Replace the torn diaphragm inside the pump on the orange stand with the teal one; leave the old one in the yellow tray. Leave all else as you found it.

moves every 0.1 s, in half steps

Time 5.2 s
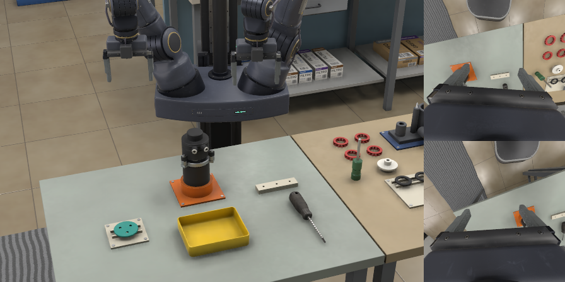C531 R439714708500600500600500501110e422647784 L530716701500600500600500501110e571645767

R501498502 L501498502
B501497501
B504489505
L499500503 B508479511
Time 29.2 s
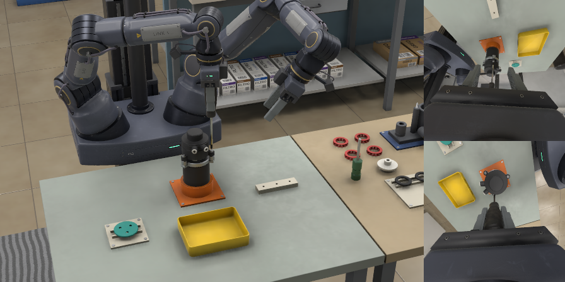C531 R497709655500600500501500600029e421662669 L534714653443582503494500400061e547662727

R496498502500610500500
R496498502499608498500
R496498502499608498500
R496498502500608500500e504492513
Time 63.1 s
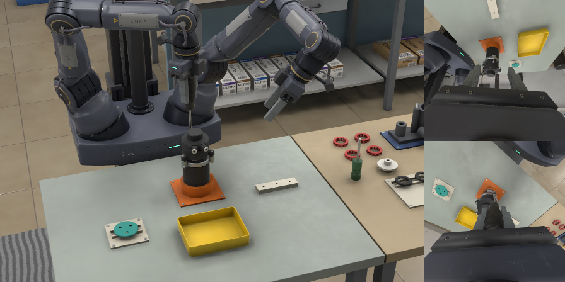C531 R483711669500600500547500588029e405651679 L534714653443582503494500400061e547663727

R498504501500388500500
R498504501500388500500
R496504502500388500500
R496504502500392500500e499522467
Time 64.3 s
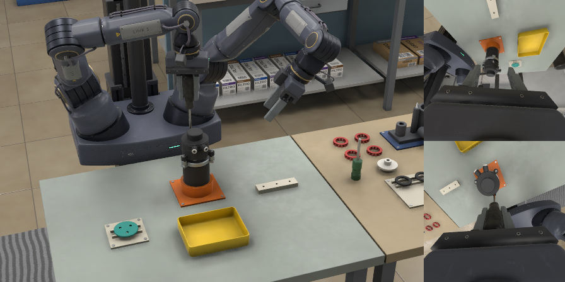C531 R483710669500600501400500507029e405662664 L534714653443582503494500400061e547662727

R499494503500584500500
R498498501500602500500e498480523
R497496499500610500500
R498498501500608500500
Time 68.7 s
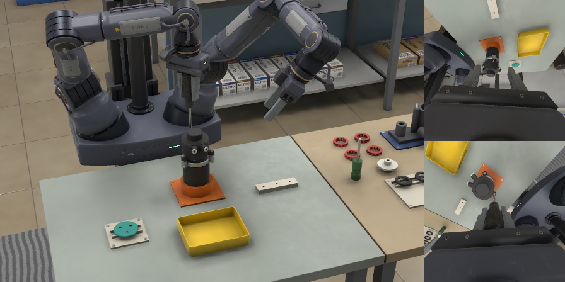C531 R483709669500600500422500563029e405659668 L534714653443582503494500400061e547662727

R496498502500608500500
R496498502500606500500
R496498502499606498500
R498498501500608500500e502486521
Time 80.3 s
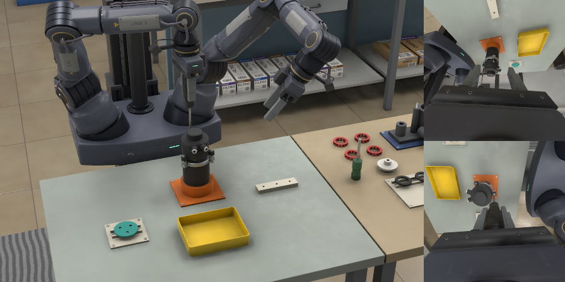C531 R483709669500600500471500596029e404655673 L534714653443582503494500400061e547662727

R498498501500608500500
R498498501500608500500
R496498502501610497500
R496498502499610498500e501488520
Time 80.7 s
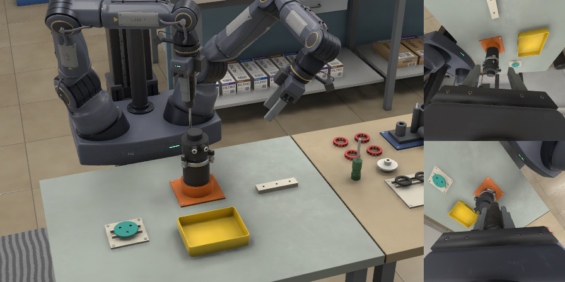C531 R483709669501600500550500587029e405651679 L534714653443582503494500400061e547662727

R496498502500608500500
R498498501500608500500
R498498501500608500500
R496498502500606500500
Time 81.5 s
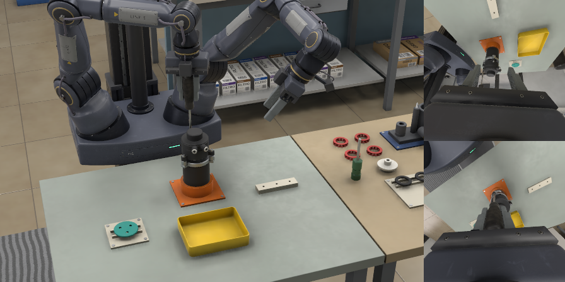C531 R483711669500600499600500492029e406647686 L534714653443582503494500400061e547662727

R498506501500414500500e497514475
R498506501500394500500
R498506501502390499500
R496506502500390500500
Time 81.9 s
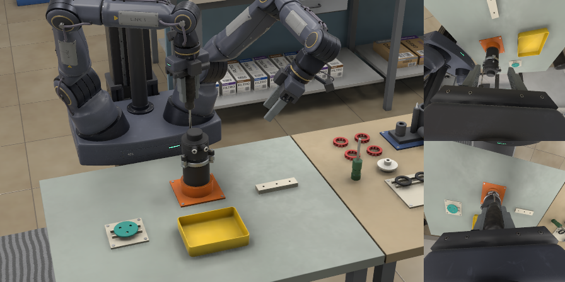C531 R483711669500600500578500563029e405650682 L534714653443582503494500400061e547663727

R496506502500390500500
R498506501500390500500
R498506501500390500500e498520465
R498506501500388500500
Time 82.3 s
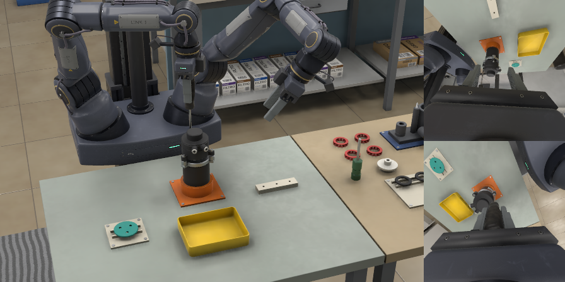C531 R483710669500600500509500600029e405653676 L534714653443582503494500400061e547663727

R496506502500390500500
R496506502500388500500
R496506502500390500500
R498506501500392500500e503528465
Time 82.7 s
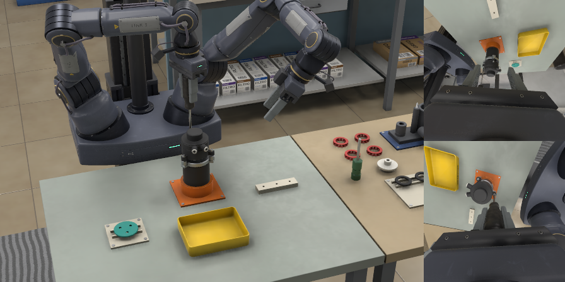C531 R483710669500600499434501575029e404656671 L534714653443582503494500400061e547662727

R498506501500388500500
R497506499503388501500
R496506502502396499500
R496506502500432500500
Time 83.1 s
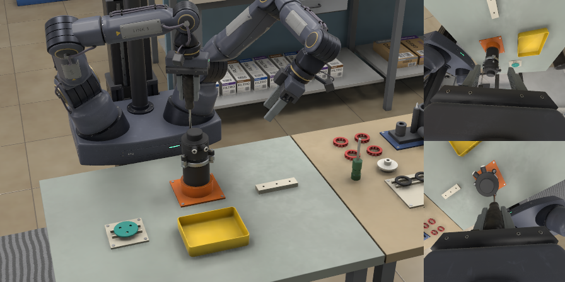C531 R483710669500600500400500510029e405661665 L534714653443582503494500400061e547662727

hold
hold
hold
R496498502
R496490502500506500500
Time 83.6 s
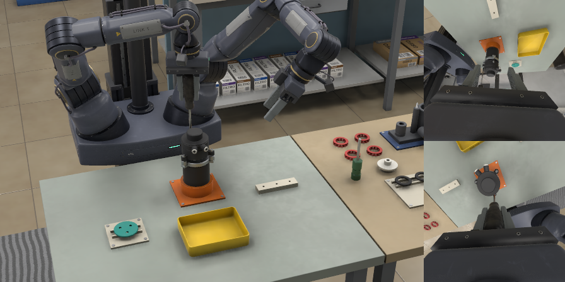C531 R483710669500600500400500505029e405662665 L534714653443582503494500400061e547662727

R498488501500544500500
R498492501500584500500e499484516
R496496502500604500500e496482520
R496498502500610500500
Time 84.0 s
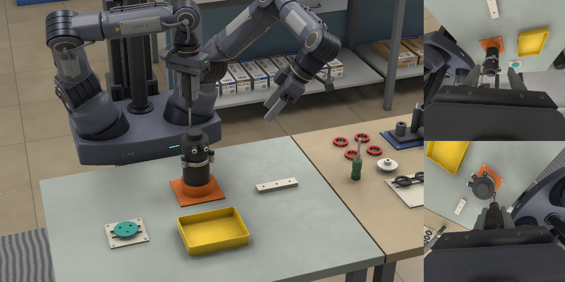C531 R483709669500600500421500562029e405659668 L534714653443582503494500400061e547662727

R498498501500610500500
R499498503499608498500
R496498502499610498500
R496498502500608500500e499486521
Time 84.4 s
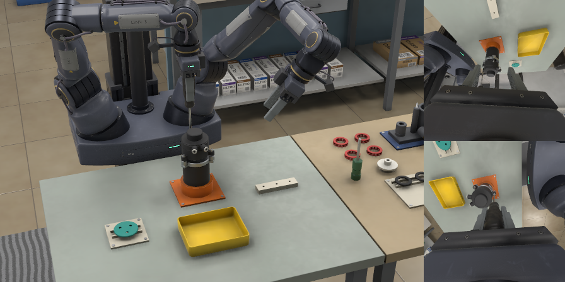C531 R483709669500600500492500600029e404654675 L534714653443582503494500400061e547662727

R498498501500608500500
R498498501500606500500
R496498502499610498500
R496498502499610498500
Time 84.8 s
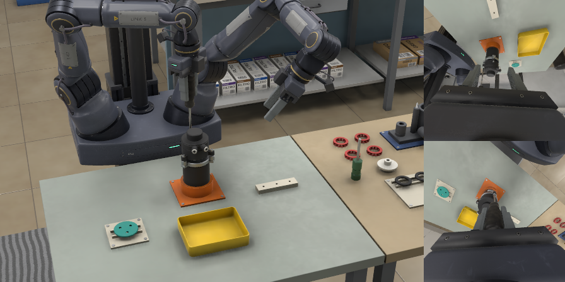C531 R483709669500600500558500581029e405650680 L534714653443582503494500400061e547662727

R496498502500608500500
R498498501502606499500e505492515
R498498501500608500500
R496500502500600500500
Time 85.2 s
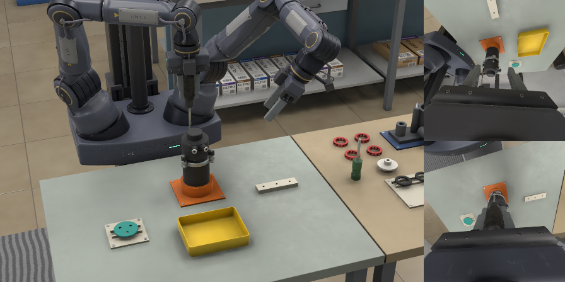C531 R483709669500600500600500505029e406648684 L534714653443582503494500400061e547662727

R497506504499564498500
R496514502499516498500
R496510502500458500500
R498506501500414500500
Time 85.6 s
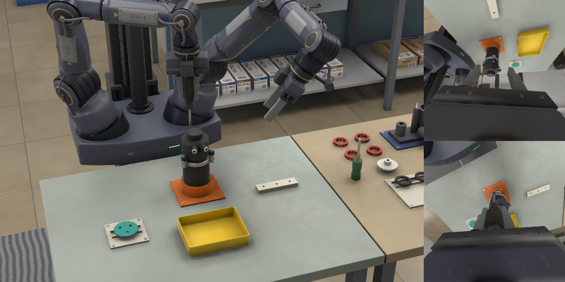C531 R483710669500600499600500508029e406647686 L534714653443582503494500400061e547662727

R498506501500394500500e497516470
R498506501500390500500
R498506501500390500500
R496506502500388500500
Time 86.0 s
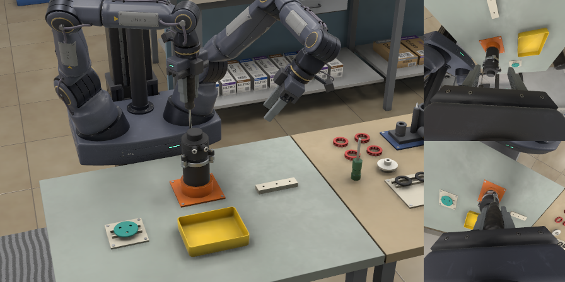C531 R483710669500600500564500577029e405650680 L534714653443582503494500400061e547663727

R496506502500388500500
R498506501500390500500
R498506501500388500500e501522466
R498506501500390500500
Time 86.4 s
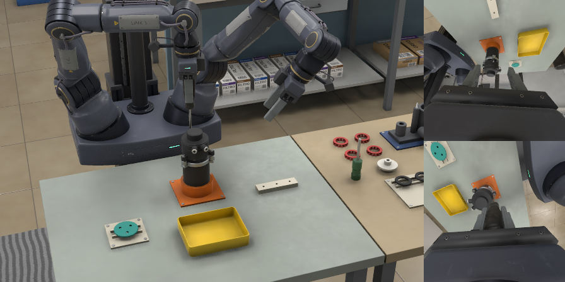C531 R483710669500600500489500599029e405653675 L534714653443582503494500400061e547663727

R496506502500390500500
R496506502500388500500
R498506501500392500500e501526466
R498506501500390500500
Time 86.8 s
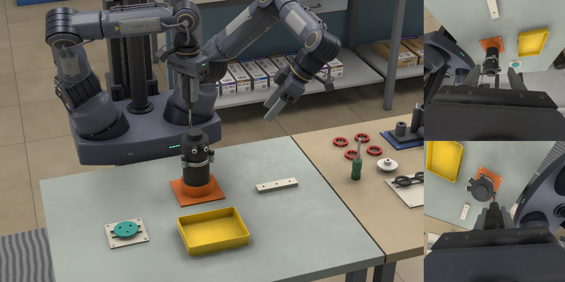C531 R483710669500600499420500560029e405658669 L534714653443582503494500400061e547662727

R498506501502390499500
R496504502502396499500
R496498502500434500500
R496490502500482500500
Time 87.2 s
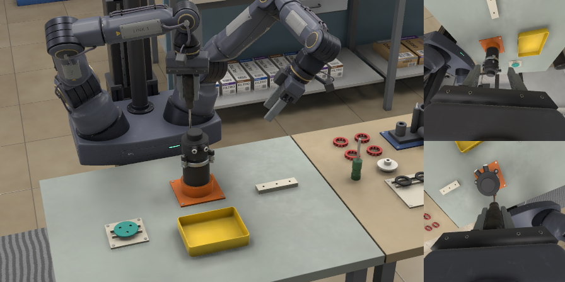C531 R483710669500600500400500506029e405662665 L534714653443582503494500400061e547662727

R498488501500540500500e501494506
R498492501500584500500e499486516
R496498502500604500500e496480524
R496498502500610500500
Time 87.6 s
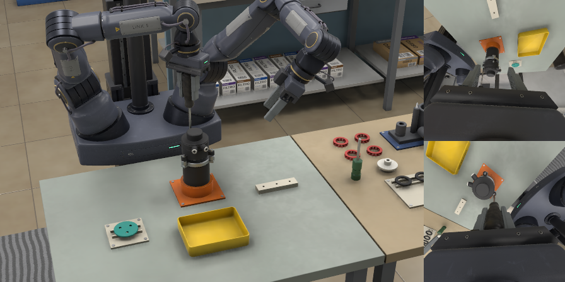C531 R483709669500600500421500562029e405659668 L534714653443582503494500400061e547662727

R496498502500608500500
R499498503499608498500
R499498503499608498500
R496498502500610500500e501486520
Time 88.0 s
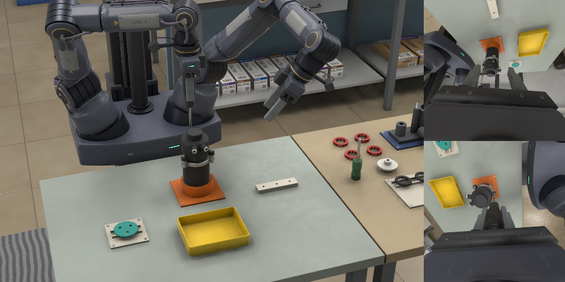C531 R483709669500600500481500598029e404654675 L534714653443582503494500400061e547663727

R496498502500608500500
R498498501500608500500
R498498501500608500500
R498498501499608498500
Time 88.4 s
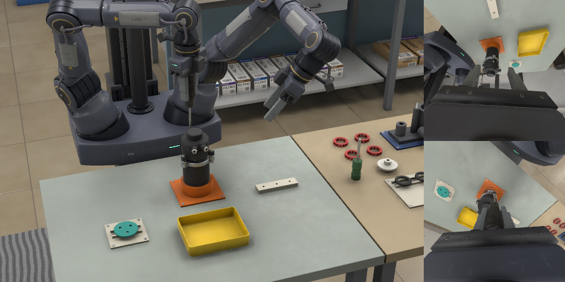C531 R483709669500600500566500575029e405651680 L534714653443582503494500400061e547662727

R496498502499610498500
R496498502500606500500
R496498502500606500500e505494515
R498500501499600498500
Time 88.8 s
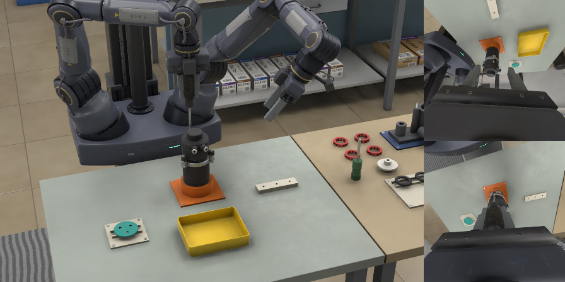C531 R483709669500600500600500505029e406648685 L534714653443582503494500400061e547663727

R496508502499562498500
R496512502500518500500
R496510502500460500500
R498506501500414500500
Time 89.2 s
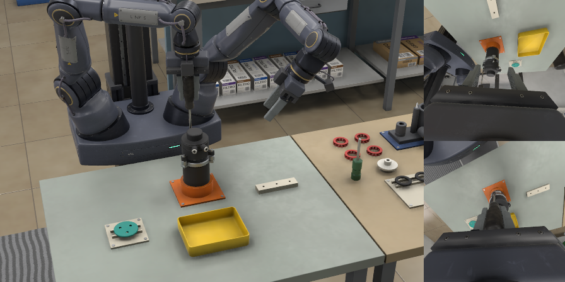C531 R483710669500600499600500507029e406648685 L534714653443582503494500400061e547663727

R498506501500394500500
R498506501500388500500
R498506501500390500500e496516469
R498506501500390500500
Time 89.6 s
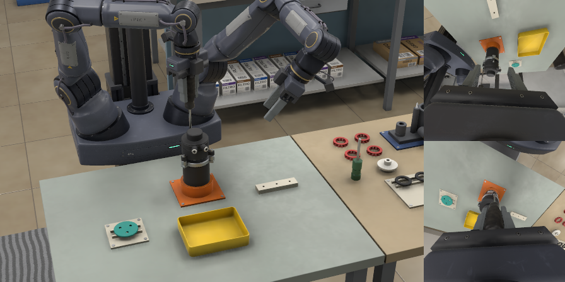C531 R483710669500600499564500577029e405650681 L534714653443582503494500400061e547663727

R496506502500390500500
R496506502500390500500
R498506501500390500500
R498506501501390502500e501524466
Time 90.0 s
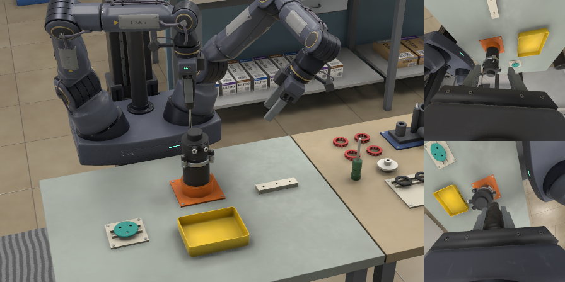C531 R483710669500600499488501599029e404653676 L534714653443582503494500400061e547663727

R498506501500388500500
R496506502502390499500
R496506502502388499500
R496506502500388500500
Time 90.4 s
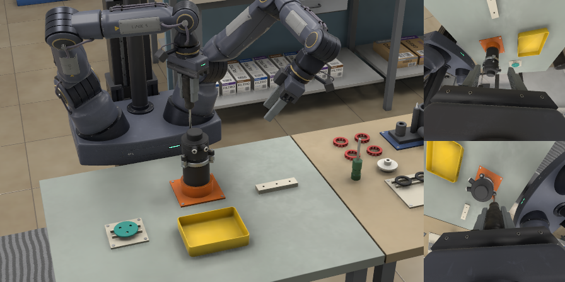C531 R483710669500600500420500560029e404657670 L534714653443582503494500400061e547663727

R498506501500388500500e505530464
R498506501500394500500
R498506501502432499500
hold
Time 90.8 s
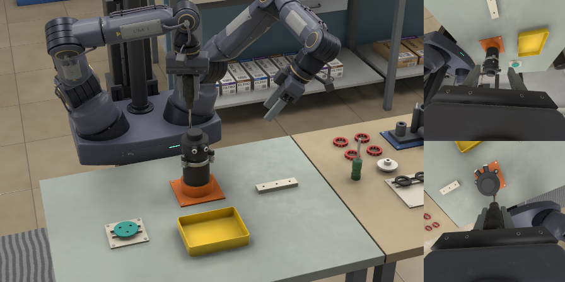C531 R483710669500600500400500507029e405662664 L534714653443582503494500400061e547662727

hold
R496506502500498500500
hold
R496498502
R498490501500506500500
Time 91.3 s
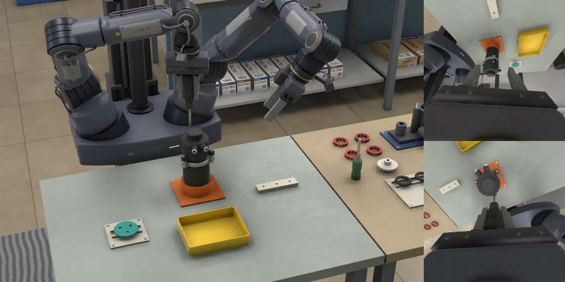C531 R483710669500600500400500505029e405662664 L534714653443582503494500400061e547662727

R498488501500544500500
R497492504500584500500
R497496504500604500500e498480523
R496498502500608500500
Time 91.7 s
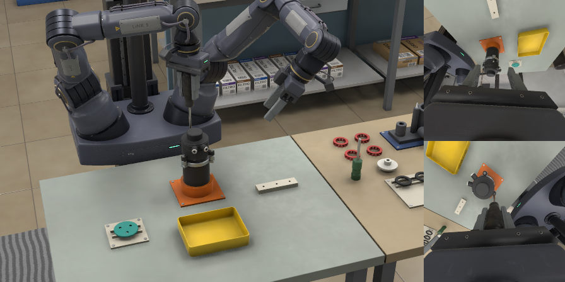C531 R483709669500600500422500563029e405658669 L534714653443582503494500400061e547662727

R497498499500608500500
R498498501500606500500
R497498504499608498500
R496498502499610498500e499486521
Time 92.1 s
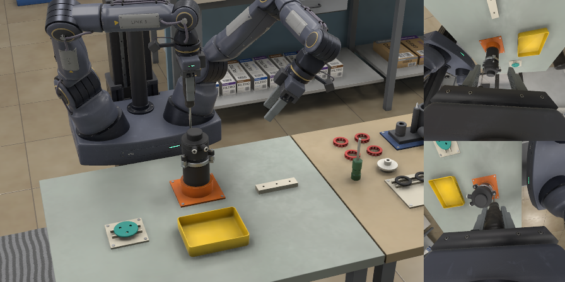C531 R483709669500600500490500600029e405654675 L534714653443582503494500400061e547662727

R496498502500610500500
R498498501500610500500
R498498501500608500500
R496498502500606500500
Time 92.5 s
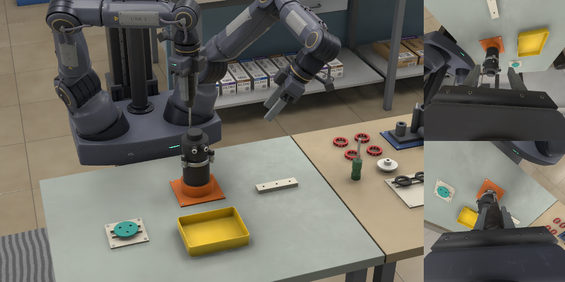C531 R483709669500600500566500575029e405651680 L534714653443582503494500400061e547663727

R496498502499610498500
R496498502499610498500
R496498502500608500500
R498500501500600500500e505494511
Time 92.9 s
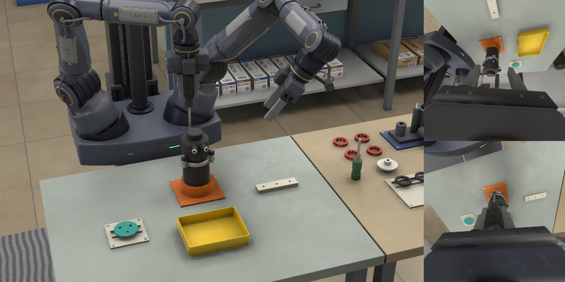C531 R483709669500600500600500505029e406648685 L534714653443582503494500400061e547663727

R498508501499562498500
R496514502499516498500
R496510502500458500500
R498506501500414500500
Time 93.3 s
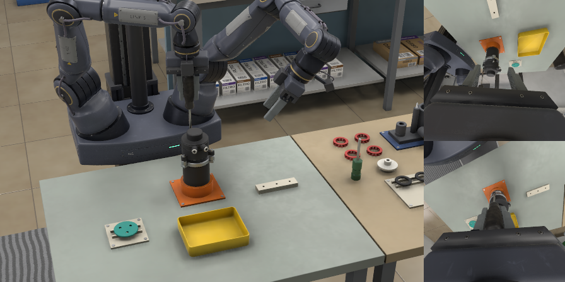C531 R483710669500600499600500509029e406648685 L534714653443582503494500400061e547662727

R498506501500394500500
R498506501500392500500
R496506502500390500500
R496506502500390500500e498518470
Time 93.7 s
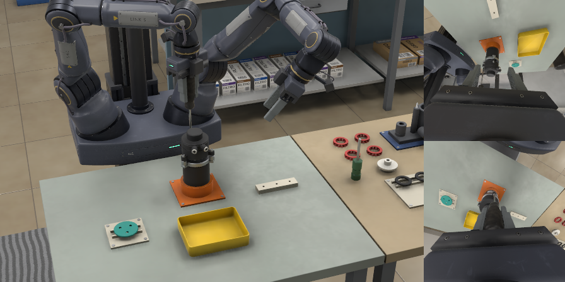C531 R483710669501600500564500577029e405650681 L534714653443582503494500400061e547662727

R496506502500390500500
R498506501501390502500
R498506501501390502500
R496506502500386500500
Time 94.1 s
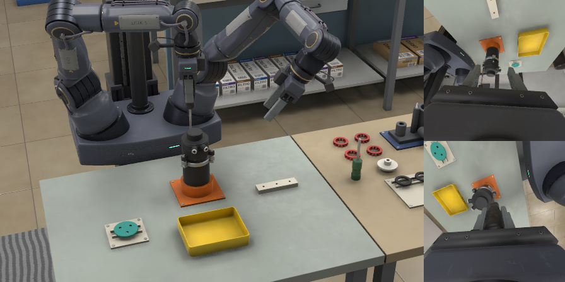C531 R483710669500600500488500599029e405653675 L534714653443582503494500400061e547662727

R496506502500390500500e498522468
R496506502500388500500
R496506502500390500500
R496506502500390500500
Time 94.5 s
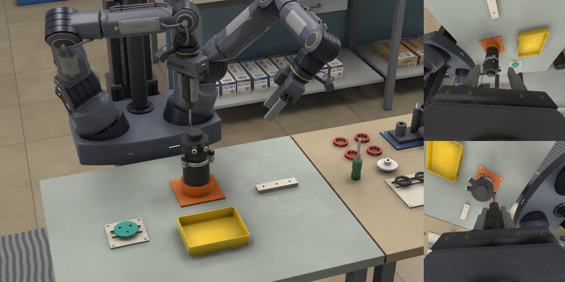C531 R483710669500600500420501560029e404657670 L534714653443582503494500400061e547662727

R496506502500390500500e506530466
R498506501500394500500
R498506501500434500500
hold
